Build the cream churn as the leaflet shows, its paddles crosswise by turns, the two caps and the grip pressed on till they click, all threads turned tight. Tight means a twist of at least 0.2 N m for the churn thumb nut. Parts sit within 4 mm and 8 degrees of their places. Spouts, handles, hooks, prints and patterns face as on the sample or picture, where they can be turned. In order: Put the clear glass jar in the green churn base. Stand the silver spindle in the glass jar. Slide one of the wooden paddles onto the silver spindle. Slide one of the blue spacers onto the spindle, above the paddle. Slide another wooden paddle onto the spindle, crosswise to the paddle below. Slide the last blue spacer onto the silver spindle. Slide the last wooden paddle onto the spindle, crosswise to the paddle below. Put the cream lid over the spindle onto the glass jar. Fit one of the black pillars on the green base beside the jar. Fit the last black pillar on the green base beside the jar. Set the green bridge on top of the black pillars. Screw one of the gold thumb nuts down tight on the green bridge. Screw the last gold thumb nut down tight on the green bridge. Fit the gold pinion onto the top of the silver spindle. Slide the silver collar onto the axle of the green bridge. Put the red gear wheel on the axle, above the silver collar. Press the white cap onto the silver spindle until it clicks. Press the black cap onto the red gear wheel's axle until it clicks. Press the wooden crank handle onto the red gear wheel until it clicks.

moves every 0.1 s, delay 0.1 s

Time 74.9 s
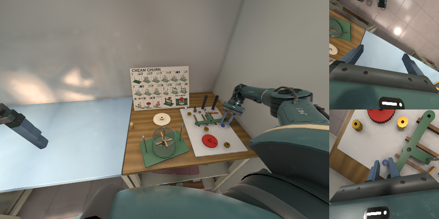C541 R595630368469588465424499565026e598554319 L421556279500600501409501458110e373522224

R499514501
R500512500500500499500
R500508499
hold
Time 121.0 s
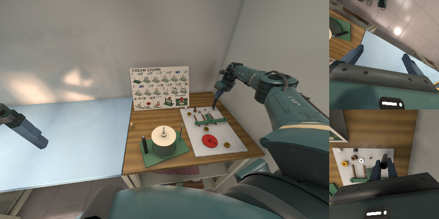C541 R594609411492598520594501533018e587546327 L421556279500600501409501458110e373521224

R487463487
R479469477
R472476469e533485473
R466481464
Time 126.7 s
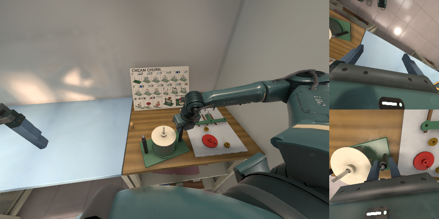C541 R523612341493598520594500534027e599540320 L421556279500600501409501458110e373521224

hold
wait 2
R499492500e499493500
R500482501
R501468502
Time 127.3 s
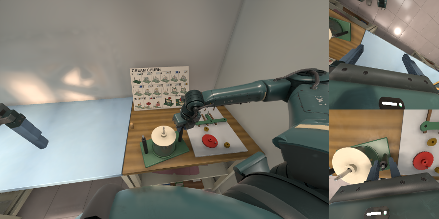C541 R523610341493598520594500534027e599540320 L421556279500600501409501458110e373522224

R506461504
R518468514500502499500
R531484525499504499500
R538502532499504500500
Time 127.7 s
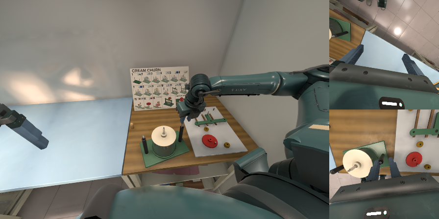C541 R528597345493598520594500533027e603536317 L421556279500600501409501458110e373521224

R540514533500504500500
R541520532500504500500
R541521533500505500500
R540521533500505500500
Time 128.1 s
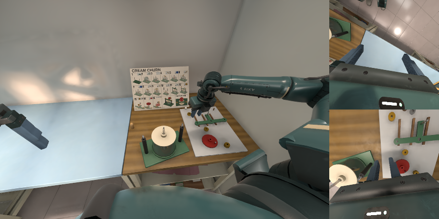C541 R545603358494598519596501527027e610539309 L421556279500600501409501458110e373521224

R540520532501504499500
R540519532501504499500
R540520532500504500500
R539521532500504500500
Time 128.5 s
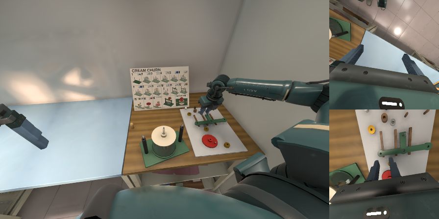C541 R561611372495598520598500521027e612541306 L421556279500600501409501458110e373521224

R537522530501504500500e494500508 Le500501500
R529526524501503500500e491501510
R520529517501503500500
R510528508
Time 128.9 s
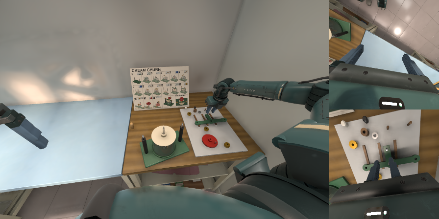C541 R575621383496598520599501516027e610541309 L421556279500600501409501458110e373521224

R504522503
R500512500
R500504500
hold
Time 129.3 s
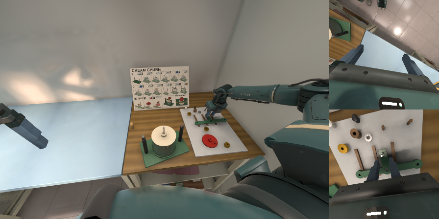C541 R577628384496598520599501515027e608543312 L421556279500600501409501458110e373521224

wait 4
R500506499
R500511499
R500514499
R500512500
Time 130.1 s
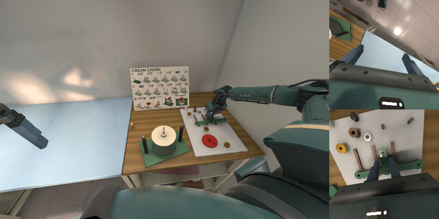C541 R577630384496598520599501515027e607544312 L421556279500600501409501458110e373521224

R500508500
R500503500
hold
hold
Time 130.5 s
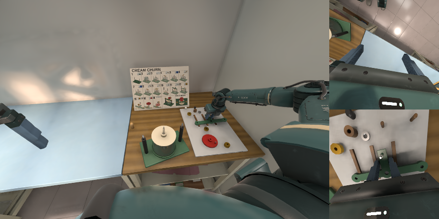C541 R577634384496598521599500515027e606545313 L421556279500600501409501458110e373521224

R500500500500500499473
hold
hold
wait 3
R500492500
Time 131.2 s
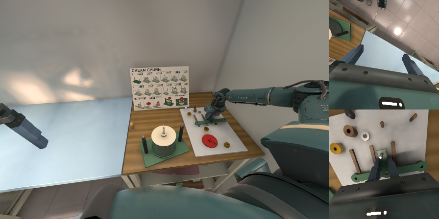C541 R577634384497598521599500515023e606545313 L421556279500600501409501458110e373521224

R499482500
R497468499
R493458496
R483456490500499500500
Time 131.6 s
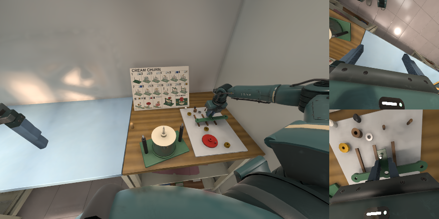C541 R577627384497598521599500515023e608543311 L421556279500600501409501458110e373521224

R472460485500498500500
R462469480499497500500
R457476477499496500500
R455480475500496500500
